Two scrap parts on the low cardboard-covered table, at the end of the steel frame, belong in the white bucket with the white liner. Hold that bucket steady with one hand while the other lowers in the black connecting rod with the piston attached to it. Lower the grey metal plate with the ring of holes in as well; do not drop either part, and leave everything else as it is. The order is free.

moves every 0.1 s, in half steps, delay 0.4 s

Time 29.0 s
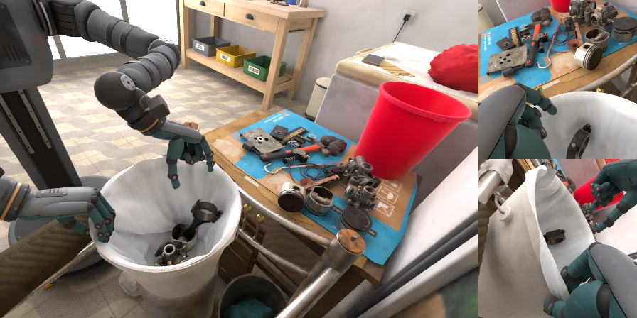C539 R443608313538591485575479563000t515537625i522552626m504550625r487549622l472550609e357526295 L484589341522593469429493430052t515499624i515407625m507456574r490460566l479461559e456548405

hold
hold
hold
L499502503
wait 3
L503498508500502500500
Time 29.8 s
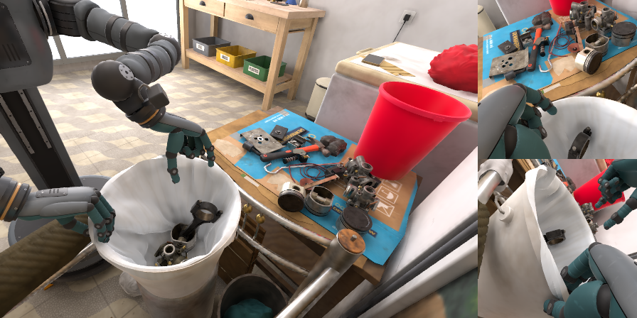C539 R443608313538591485575479563000t515537625i522552626m504550625r487549622l472550609e357526295 L484586341522593469429493430052t515499624i515407625m507456574r490460566l479461559e456545405

L509500518502506499500
L515500535504514499500
L522500548506520500500
L530500564509526501500
L536502576509530501500
L539502584510532498500
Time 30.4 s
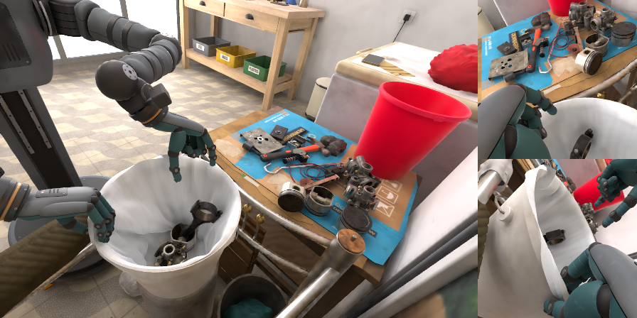C539 R443608313538591485575479563000t516537625i522552626m504550625r487549622l472550609e357526295 L486587343521593469428494431052t515499624i515407625m507456574r490460566l479461559e457546407

L540502586510534498500e492480596
L542502585511536500500e485482593
L542500585511536500500e477486589
L540500586513534500500
L539502584513534500500
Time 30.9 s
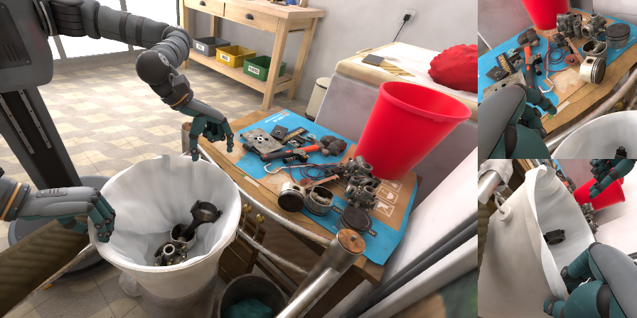C539 R443608313538591485575479563000t515537625i522552626m504550625r487549622l472550609e357526295 L494587362514595472413498452052t515499624i515407625m507456574r490460566l479461559e459544430

L539502584510534498500
L540500586510534498500
L540502586513536500500
L539504584513536500500
L538508582510534498500
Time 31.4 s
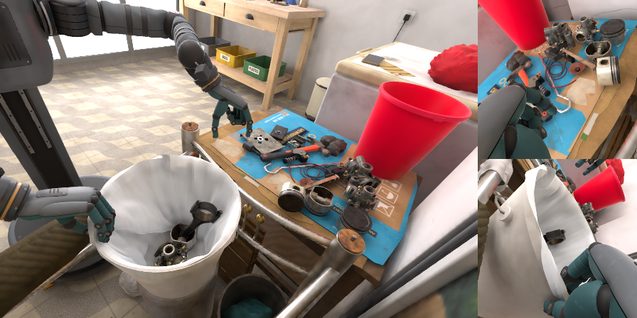C539 R443608313538591485575479563000t515537625i522552626m504550625r487549622l472550609e357526296 L506588385505598480401501483052t515499624i515407625m507456574r490460566l479461559e452540454

L538516580510532498500
L534530577510532498500
L533542573510532498500
L532554569510528498500
L529560562510526498500
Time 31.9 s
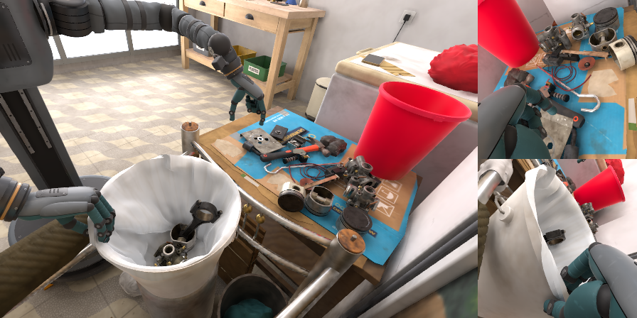C539 R443608313538591485575479563000t515537625i522552626m504550625r487549622l472550609e357526296 L517590409500599488401502516052t515499624i515407625m507456574r490460566l479461559e444537466

L523556551508522499500
L517546541506518498500
L510530528504514499500
L504518518504508499500
hold
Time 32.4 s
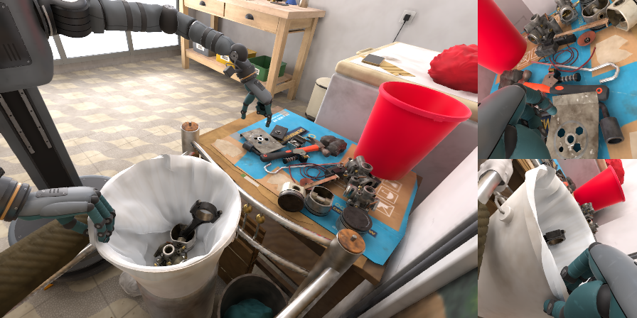C539 R443608313538591485575479563000t515537625i522552626m504550625r487549622l472550609e357526296 L527603429498600498410499543052t515499624i515407625m507456574r490460566l479461559e446539464

L498500501
hold
hold
hold
hold
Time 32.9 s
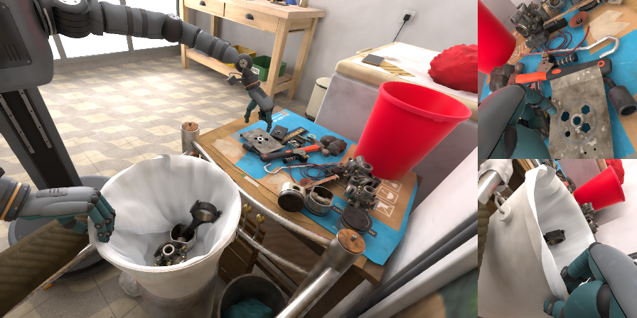C539 R443608313538591485575479563000t515537625i522552626m504550625r487549622l472550609e357526295 L530611436499600501414498552052t515499624i515407625m507456574r490460566l479461559e448543460

hold
L497496499
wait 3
L496504499500502500500t500503500i500498500
L496514501
L496524501
L496530499501502497500
L497528499
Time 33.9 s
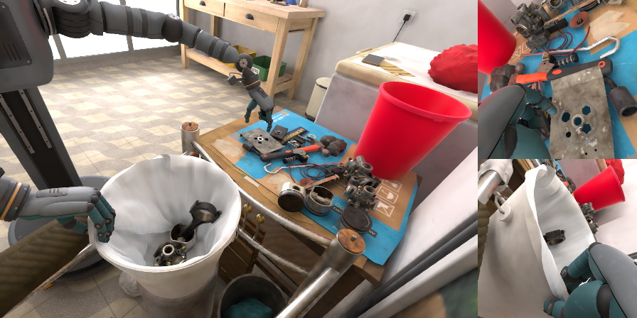C539 R443608313538591485575479563000t515537625i522552626m504550625r487549622l472550609e357526296 L530611436499600501414498552052t515499624i515407625m507456574r490460566l479461559e448543459

L496526501
L496522499500502500500
L496518499
L496514499
L498508501i499501501
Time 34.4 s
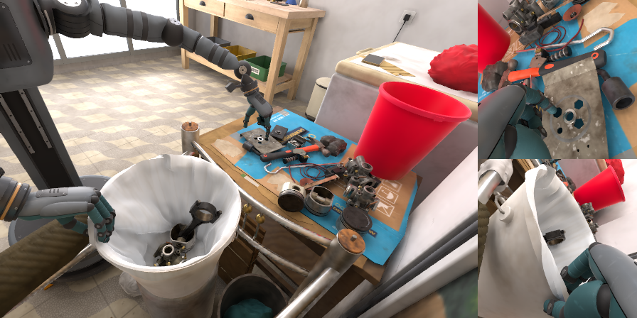C539 R443608313538591485575479563000t515537625i522552626m504550625r487549622l472550609e357526296 L530617436500600502415499553056t515502624i515405625m507456574r490460566l479461559e449546457

Li499502501
L496500499
hold
Lt500494500i500499500
hold
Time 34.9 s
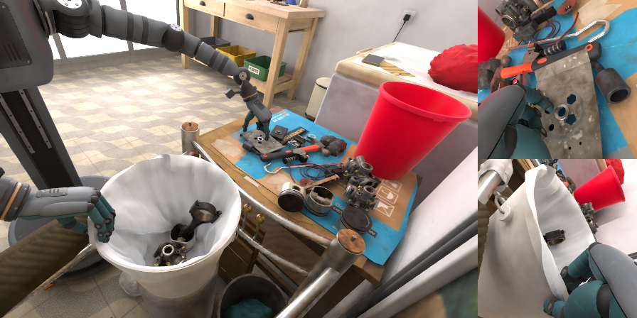C539 R443608313538591485575479563000t515537625i522552626m504550625r487549622l472550609e357526295 L530622436499600502416499554057t515502624i515404625m507456574r490460566l479461559e450550455

Lt500494500
Lt500494500
Lt500494500
Lt500494500
Lt501490500i501511501m500500499r500500499l500500499
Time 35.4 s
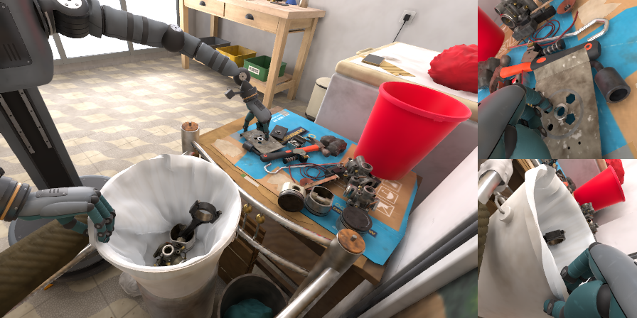C539 R443608313538591485575479563000t515537625i522552626m504550625r487549622l472550609e357526296 L530623436499600502416498554051t515496624i515402625m507456574r490460566l479461559e450550455

Lt501480499i501523502m500500497r500500497l500500497
Lt502470496i502532500l501500497
Lm500500497r500500497
Lt502469495i502531499m500500497r500500497l501499498
Lm500500497l501499498
Lm500500497r500500497l500500498
Lm500500497r500500497l500500498
hold
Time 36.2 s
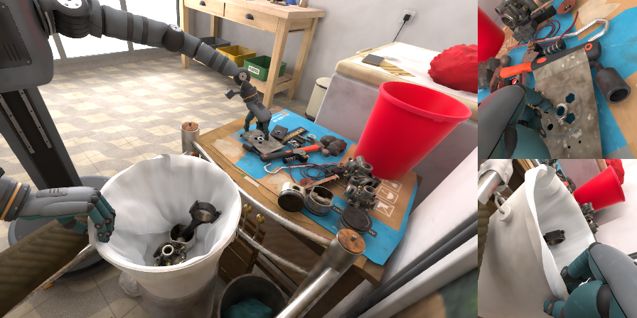C539 R443608313538591485575479563000t515537625i522552626m504550625r487549622l472550609e357526296 L530623436500600502416499554045t515492624i515406626m507456570r490460563l479461556e450550455

L496496499m500500497r500499497l500499498
L496494499
L498486501
L498478501i501529499m500499498r499499499l500499499
L497466499e500476506
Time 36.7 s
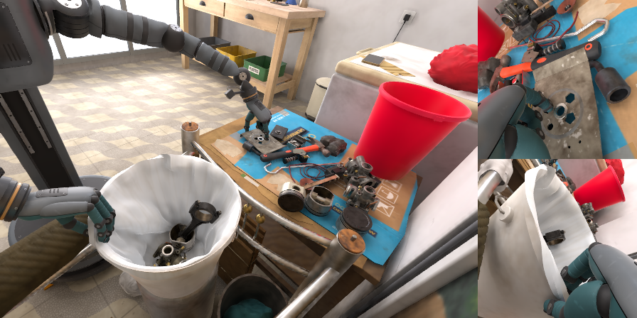C539 R443608313538591485575479563000t515537625i522552626m504550625r487549622l472550609e357526296 L530623436499600502416498554045t515492624i515406626m507456566r490460559l479460553e450550455

L497454499e498472511
L497440497r500499499
L494432496
L495424493
L495420491
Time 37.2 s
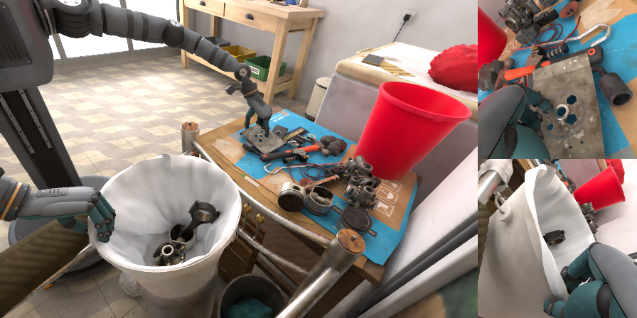C539 R443608313538591485575479563000t515537625i522552626m504550625r487549622l472550609e357526295 L530618436499600502416498554046t515492624i514407626m507455563r490459557l478458551e450547457

L494420489
L495424491
L495436491
L494454496
L497472497
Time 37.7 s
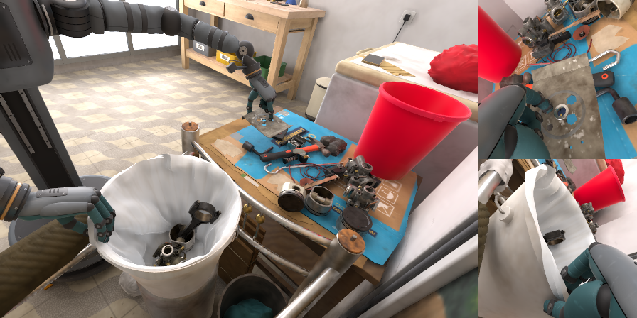C539 R443608313538591485575479563000t515537625i522552626m504550625r487549622l472550609e357526295 L529599435499600502416498554046t515492624i514407626m507455563r490458556l478458551e447539463

hold
hold
L496498499
hold
hold
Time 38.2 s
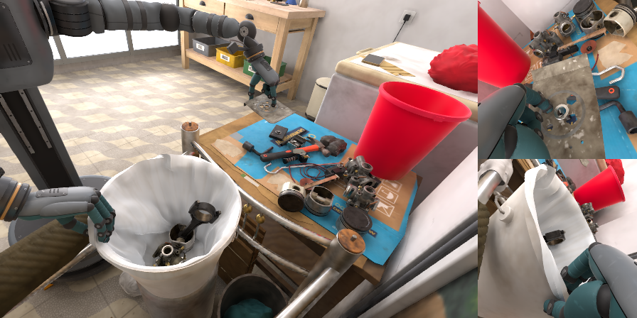C539 R443608313538591485575479563000t515537625i522552626m504550625r487549622l472550609e357526295 L529586434499600502416498554046t515492624i514407626m507455563r490458556l478458551e446536464

L490496489
L480496475498500501500
L467496455497498503500
L456496437498498505500
L446496422498500507500
